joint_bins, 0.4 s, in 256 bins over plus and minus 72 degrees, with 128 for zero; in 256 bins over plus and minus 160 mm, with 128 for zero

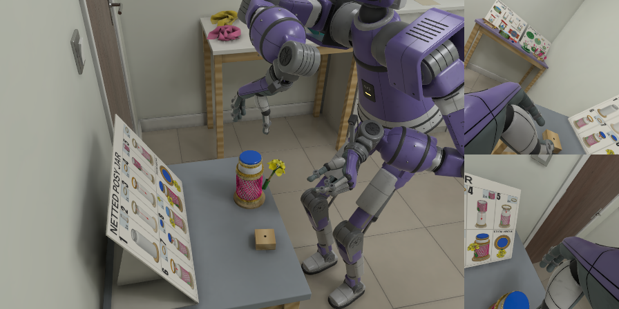R joints 134 -4 -99 80 87 -115 147, 493 49 1043, 3 0 -100, 37 -93 1, 77, tips 15 1 125, 22 92 126, 4 93 126, -13 93 122. L joints 1 34 -33 143 -59 -75 153, 379 193 902, 91 -27 -33, -27 -96 4, 14, tips 15 -27 124, 15 -67 126, 7 -43 74, -10 -40 66. Torso joints 414. Camera 933 779 1588, -37 -70 -60, -88 47 0

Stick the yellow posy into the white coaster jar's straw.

done
